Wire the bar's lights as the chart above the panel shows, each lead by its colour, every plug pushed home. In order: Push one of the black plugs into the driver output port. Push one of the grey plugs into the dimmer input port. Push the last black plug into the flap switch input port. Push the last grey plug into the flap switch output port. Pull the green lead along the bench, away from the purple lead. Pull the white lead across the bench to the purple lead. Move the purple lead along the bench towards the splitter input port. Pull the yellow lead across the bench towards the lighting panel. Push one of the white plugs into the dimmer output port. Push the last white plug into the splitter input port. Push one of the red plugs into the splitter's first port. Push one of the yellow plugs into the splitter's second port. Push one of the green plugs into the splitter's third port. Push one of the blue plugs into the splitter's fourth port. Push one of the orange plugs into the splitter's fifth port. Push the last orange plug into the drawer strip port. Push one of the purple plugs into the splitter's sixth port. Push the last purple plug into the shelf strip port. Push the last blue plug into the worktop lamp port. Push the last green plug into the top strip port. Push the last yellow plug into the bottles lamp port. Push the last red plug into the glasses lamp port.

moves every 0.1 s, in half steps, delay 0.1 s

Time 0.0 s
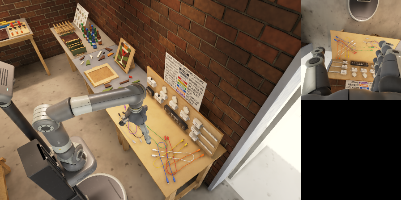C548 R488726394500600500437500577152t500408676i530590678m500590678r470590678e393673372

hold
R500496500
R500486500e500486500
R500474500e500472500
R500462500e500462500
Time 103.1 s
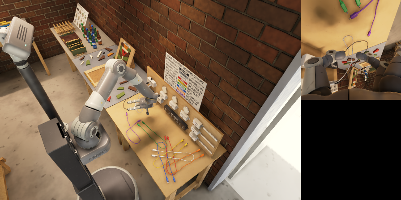C548 R486830515469587538406479473028t500473658i530624657m500524660r470625657e454688475

R482560425505452487500
R483566431504458491500
R485568440504468493500
R489558456502480494500
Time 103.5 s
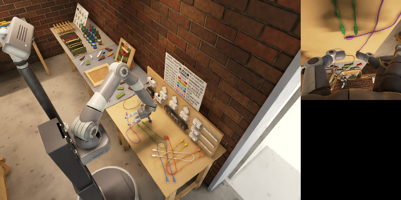C548 R481844499465588531419488442028t500473658i530624657m500524660r470625657e459697477

R492542469501488496500
R496522484
R499508496
hold
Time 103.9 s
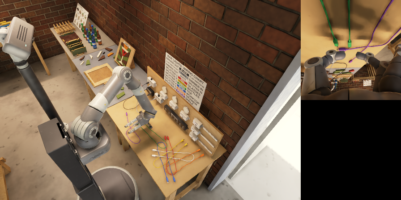C548 R480852493464589529424491436028t500473658i530624657m500524660r470625657e461702478

hold
R500500500
hold
R500502500
R495514505
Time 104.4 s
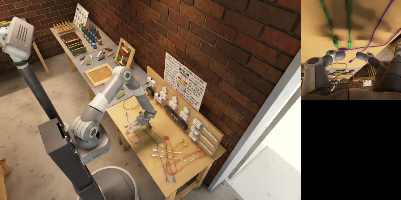C548 R480852493464589529424491436028t500473658i530624657m500524660r470625657e461702478

R491528510
R491536510
R495536505
R498530501500500500500
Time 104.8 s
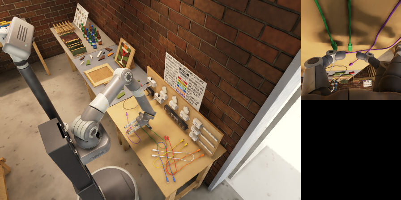C548 R478859495464589529424490436028t500473658i530624657m500524660r470624657e462708480

R498524499
R500514500
Rt500503501m500496500
Rt500504501m500495500
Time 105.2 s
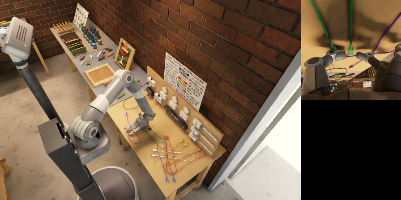C548 R479861495465589530424492436025t500475656i530624657m500523660r470624657e462710480

hold
Rt500503501m500495500
Rt500503501m500495500
Rt500503501m500495500
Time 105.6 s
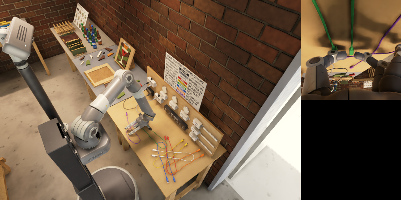C548 R479861496466589530424493436016t500477657i530624657m500517660r470624657e462710480

Rt500504500m500495500
Rt500505500m500495500
Rm500495500
Rt500505500m500495500
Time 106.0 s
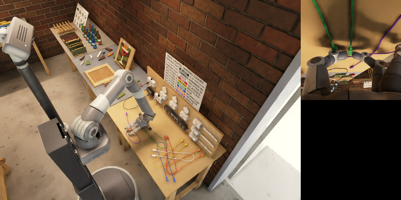C548 R479861496466589530424493436008t500480658i530624657m500511660r470624657e462710480

Rt500505500m500495500
Rt500501500m500499500
Rt500506497i500497503m500490494r500498501
Rt500511493i500494505m500481486r500495504
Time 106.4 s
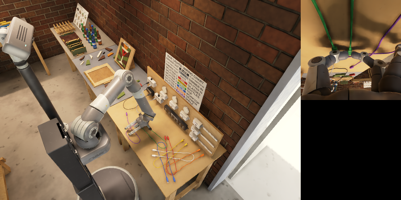C548 R479861496466589530424492436005t500482658i530624657m500510661r470624658e462710480

Rt500516491i500493506m500475481r500493506
Ri500492506r500492506
Rt500517490i500492506m500473480r500492506
Ri500492506r500492506
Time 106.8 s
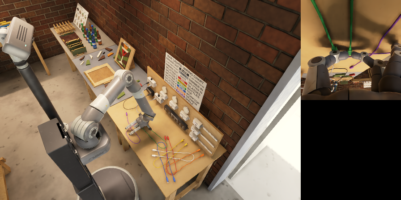C548 R479862496466589530424492436005t500482658i530615665m500510661r470614665e462710480

Ri500492505r500492505
Ri500492505r500492505
Ri500492505r500492505
Rt500517491i500492505r500492505
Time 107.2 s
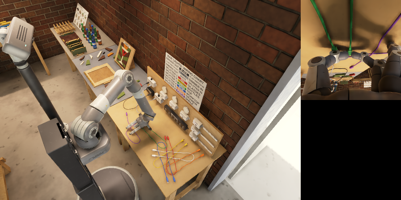C548 R479862495465589530424491436005t500482658i530608669m500510661r470605671e462710480

hold
Ri500492505
hold
hold
R495490495500496500500
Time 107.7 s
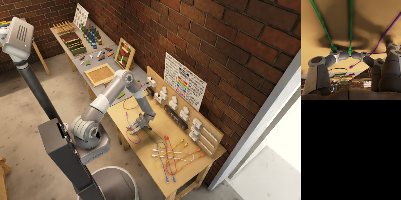C548 R479861495464589529424490436005t500482658i530606671m500510661r470599675e462710480

R496472491500490500500
R500472477502478501500e491486502
R500484461502464501500t500515490i500498501m500478484r500499500
R499494456499456502500m500481488
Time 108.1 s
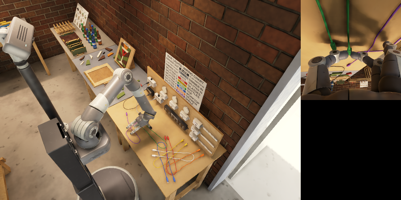C548 R478857491461589525433491427000t500481661i530600674m500503655r470599675e460707480

R501494457498454501500t500517489m500486494
R499494454500454500500r500499500
R498494454500456500500t500517489m500485493
R498494454498456499500t500518488i500500499m500484491r500499500
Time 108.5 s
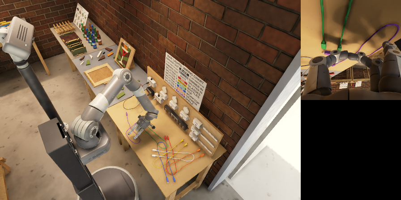C548 R478856481455589510462491408000t500483660i530599675m500501655r470597675e459709482

R498494458498456499500t500519487m500483490r500499500
R498496475499472502500i500499500
Ri500496502r500498501
Rt500515490i500491504m500488493r500491504
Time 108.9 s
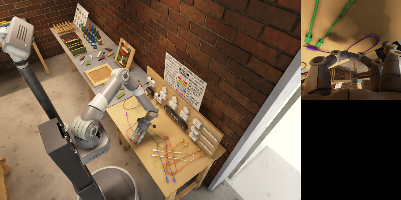C548 R477854474454589498486491401000t500484660i530598675m500501655r470596676e457710483

Rt500511492i500491504m500493497
R500500500500500500500t500509493i500495502m500496498r500495502
Rt500503496i500510496m500504501r500510495
Rt500494497i500525486m500516504r500522489
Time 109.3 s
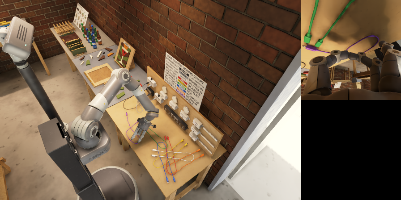C548 R477854474454589498486491401000t500484660i530590678m500502655r470589679e457710483

Rt500490499i500522488m500521505r500524487
Rt500490500i500516490r500518489
Ri500514489r500515489
Rt500498500r500512491
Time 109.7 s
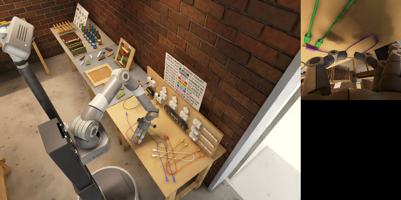C548 R478854474454589498486491401023t500475658i530616664m500522660r470614665e457710483

hold
R500494500
R500474500m500499500
R500452500501502498500t500501500
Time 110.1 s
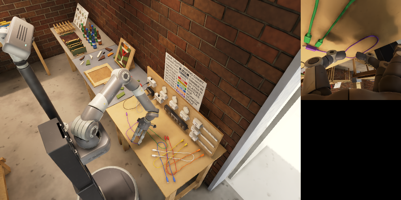C548 R478853474454589498486491401026t500474658i530624657m500524660r470625657e456708483

R503434503501508496500
R508428508500518494500
R517442515499532487500
R524464521500542484500
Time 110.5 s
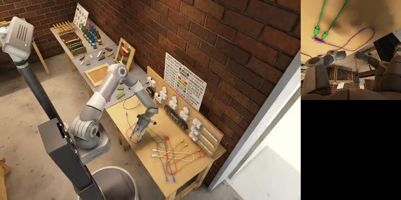C548 R479839475458591503475492403024t500475658i530624657m500523660r470625657e452694480

R525486523499548481500
R523502524497548481500
R523512524494546482500e470496511
R524522525494544482500
